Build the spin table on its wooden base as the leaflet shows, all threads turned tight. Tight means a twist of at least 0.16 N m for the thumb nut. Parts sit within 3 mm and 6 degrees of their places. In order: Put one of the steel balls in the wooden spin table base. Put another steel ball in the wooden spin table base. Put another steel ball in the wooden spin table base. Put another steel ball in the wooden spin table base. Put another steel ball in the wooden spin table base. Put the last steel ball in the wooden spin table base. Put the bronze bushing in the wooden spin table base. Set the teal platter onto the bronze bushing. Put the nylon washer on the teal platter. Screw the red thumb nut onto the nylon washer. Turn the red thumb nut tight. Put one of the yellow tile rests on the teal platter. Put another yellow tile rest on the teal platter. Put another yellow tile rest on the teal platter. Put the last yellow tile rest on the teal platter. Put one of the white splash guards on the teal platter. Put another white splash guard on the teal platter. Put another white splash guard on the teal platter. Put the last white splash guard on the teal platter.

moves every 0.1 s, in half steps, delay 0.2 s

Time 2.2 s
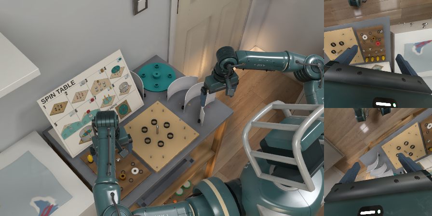C553 R555747444499600500408499461110e628706446 L460763390500600500408500460110e471716316

hold
B501499504
B505498514
B510496527
B515494540
B519492551
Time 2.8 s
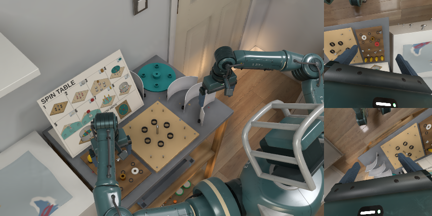C553 R552747444499600500409499458110e627706448 L459763388500600500409500458110e472716315

B523491560
B525490567
B527489572
B527489573
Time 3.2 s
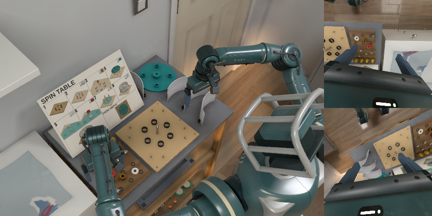C553 R536747445499600500417499444110e611706460 L453763374500600500418500443110e478716305

B526490571
B525491567
B523491562
B520492554
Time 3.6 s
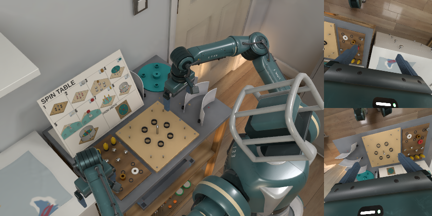C553 R515747442500600499432499427110e585706473 L450763355500600500432500427110e490716293

B516494543
B511495530
B506497517
hold
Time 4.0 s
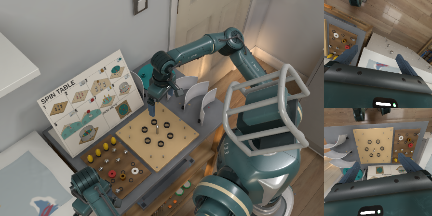C553 R501747438500600499444499417110e563706479 L450763341500600500444500417110e500716285

hold
hold
hold
hold
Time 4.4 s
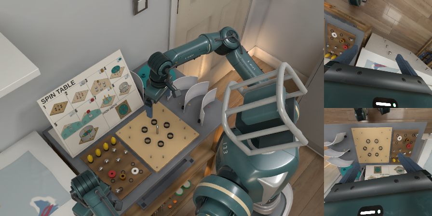C553 R500747437500600499445499416110e560706479 L451763339500600500446500416110e502716284

hold
L501502497
L499504494502498499500
L498508489503496498500
L499514487505496497500e506516487
L499518484508496497500e508520483
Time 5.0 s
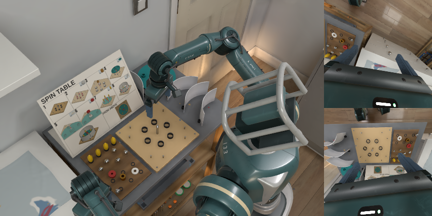C553 R500747437500600499445499416110e560706479 L451764339500600500446501416110e502717284

L501522483510496496500e509528480
L501528483510496494500e506538480
L500534486512496493500e504538483
L502540492512498493500
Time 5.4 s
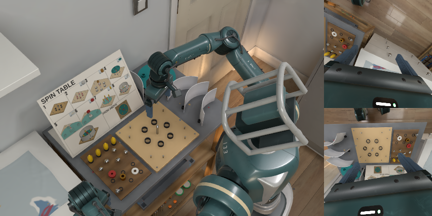C553 R500747437500600499445499416110e560706480 L451768335503600506449507414110e503722280

L504544500514498492500
L505550508515500490500e495560489
L504552518515502490500e489558497
L503554531514504489500e483560503
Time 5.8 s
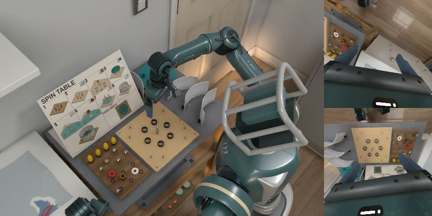C553 R500747437500600499445499416110e560706479 L451776333508598516452518414110e504733276

L503554543514504489500
L503552557515506490500e469564519
L503548569514508492500e466556528
L504542582510512494500e461544536
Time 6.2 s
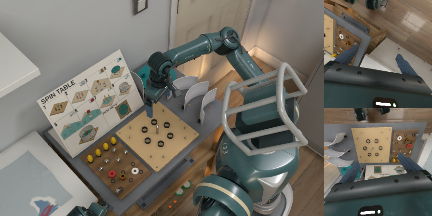C553 R500747437500600499445499416110e560706479 L452788340517595527452532418110e500747277

L507536590508514495500e456540546
L511528592505518497500e455528552
L513522593503520501500e453516557
L513514593499520503500e454508562
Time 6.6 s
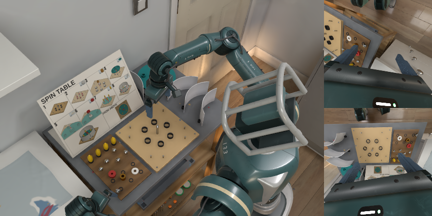C553 R500747437500600499445499416110e560706479 L453798357525591534448542426110e491758285

L514508590496522505500e454498566
L513504586494522509500e457484567
L513498577493522511500e461474567
L511494566492520514500e468470562
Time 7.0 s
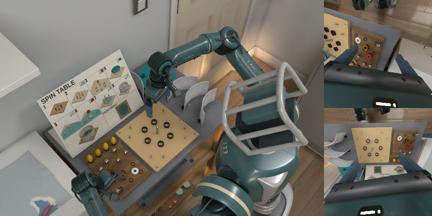C553 R500747437500600499445499416110e560706479 L456802378529591529436541435110e481760300

L508494559489518516500e473464559
L506492551487516517500e478462556
L502490541488514519500e482458551
L498488532490512518500e490456544
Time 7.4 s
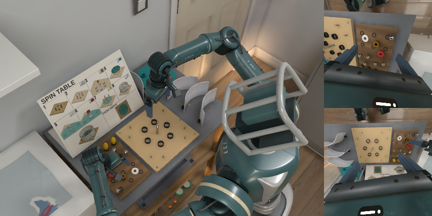C553 R500747437500600499445499416110e560706479 L459801394523596518422529444110e473753314

L494488525489512516500e492460540
L494488520489510516500e496458538
L493488516491506515500e497466530
L493490511493504511500e499474522
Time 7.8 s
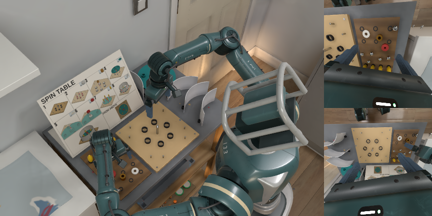C553 R500747437500600499445499416110e560706480 L458799401511599507414513451110e470744325

L493492507494504509500e501478516
L495494503495502508500e502482511
L498496504
hold
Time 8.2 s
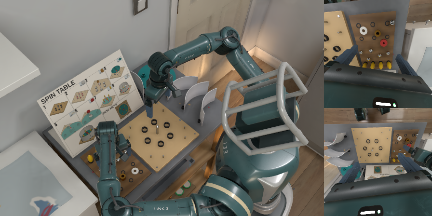C553 R500747437500600499445499416110e560706480 L457797404502600500411502454110e470737330

hold
hold
R499502522501502502460
R501508547501502502460
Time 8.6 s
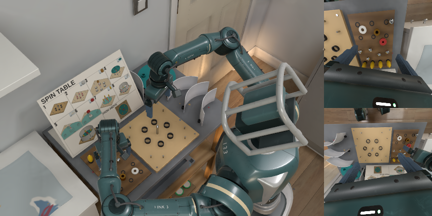C553 R500747437500600499445499416110e560706479 L456796404500600500411500454110e470736331

R500526571501502502460 L500500500
R497544586502504503460
R497554594502506503467
R498556595502504503500e533530545
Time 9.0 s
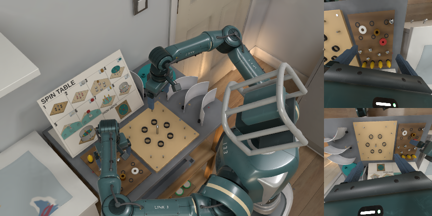C553 R499751449498600500444499417085e563709485 L456796404500600500411500454110e470736331

R498556595505504504500
R498554595505506504500
R498554595502504503500
R498554595502504503500
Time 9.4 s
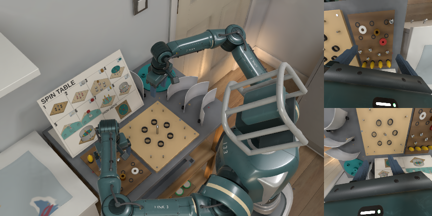C553 R499764470495600503441500419056e570716495 L456796404500600500411500454110e470736331

R498554595503506505500
R497554594505504504500
R497554594505504504500
R499554593502506503500e513526513 L499502503500502500460
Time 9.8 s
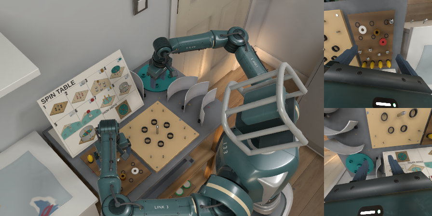C553 R499776492493600505438499422056e576724502 L456796404500600500411500454110e470736331

R498554595502506503500 L502512511500502500460
R498554595505504504500 L503524520500500500460
R497556594505504504500 L502540529500500500460
R498556595503504505500 L504554537500500500460
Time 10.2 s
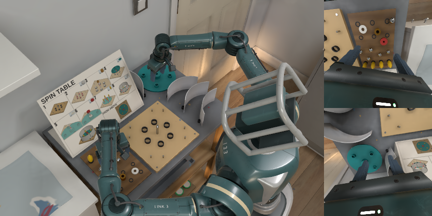C553 R498788513490599507435499424056e578731505 L457798406500600500411500455092e470736332

R498554591503504505500 L504558537502500499460
R498550584504504502500 L503552531502500499461
R498540560504504502500 L502540522
R497528537 L502528515500500500500e500508519
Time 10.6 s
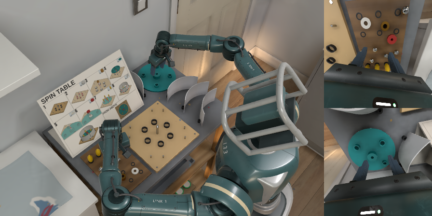C553 R498801534488599510432499426056e577739506 L457809413500600500411500455056e469741339

R498514515 L503514508e501498509
R498504504 L501504502
hold
hold
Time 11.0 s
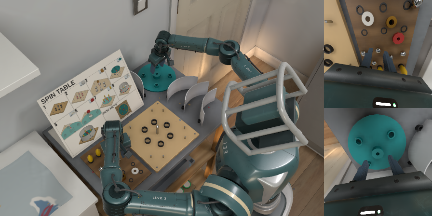C553 R498806541487599511432500427056e573744505 L458815416501600500411500455031e469744344

hold
hold
L498514501
L499526503
L499528503
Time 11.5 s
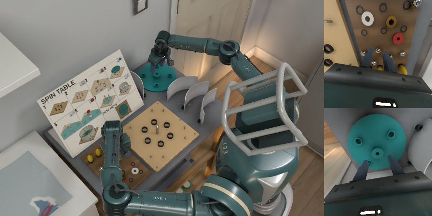C553 R498806541487598512432500427056e573744505 L458814416501600500411500455031e469744343

L500522500
L500514500
hold
hold
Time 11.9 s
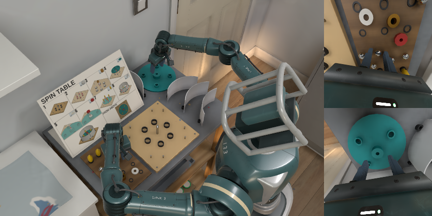C553 R498806541487598512432500427056e573744505 L458820416500600500411500455031e469746344

L500500500500500500469
hold
hold
hold
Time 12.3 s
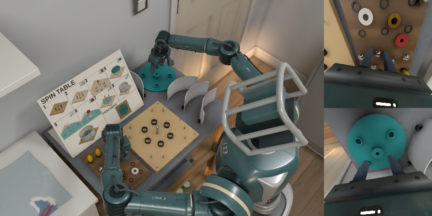C553 R498806541487598512431500427056e573744505 L458820416500600500411500455028e469747345

L500496500
L505476504
L515456512
L541454531
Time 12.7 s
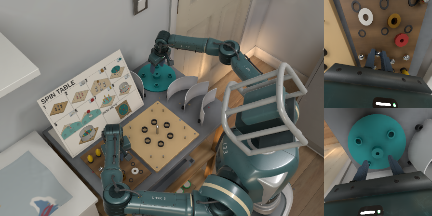C553 R498806541487598512431500427056e573744505 L458820416501600500411500455018e469747345

L568464552e506480543
L581480562e509486560
L583494566e513492567
L582506564e517498569
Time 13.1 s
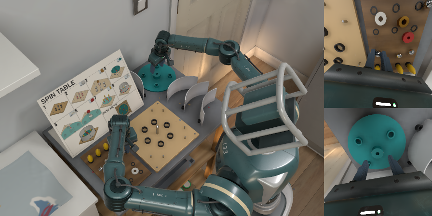C553 R498806541487598512432500427056e573744505 L466811423501600500411501455018e469743350

L574510558
L554518542
L531524523
L511516510
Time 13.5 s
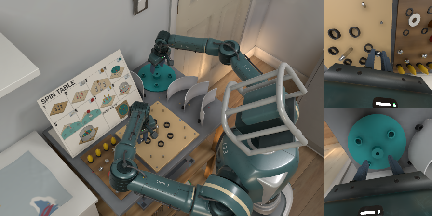C553 R498806541487599512431500427056e573744505 L484812437501600500411500455018e473742365

hold
L500500500
hold
L500502500
L500510500
L500516500
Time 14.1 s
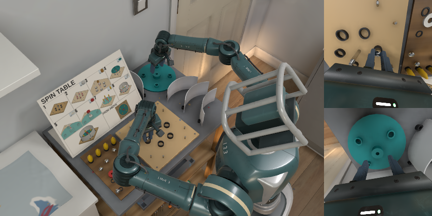C553 R498806541487598512432500427056e573744505 L488815441501600500411501455018e474744368

L500512500
hold
hold
L501500502500500500513
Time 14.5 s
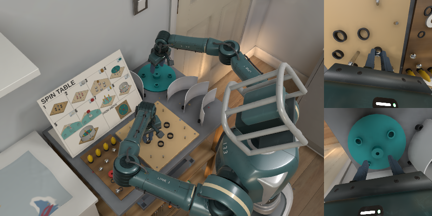C553 R498806541487598512432500427056e573744505 L488817441501600500411501455018e474745369

hold
L500500500
hold
L499496498
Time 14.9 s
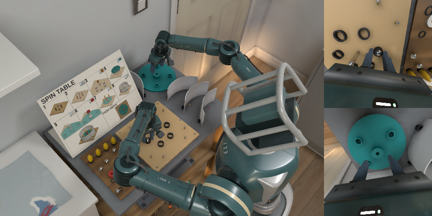C553 R498806541487598512431500427056e573744505 L488817441501600500411501455031e474745369

L491482494
L480470487
L453476470
L428490456
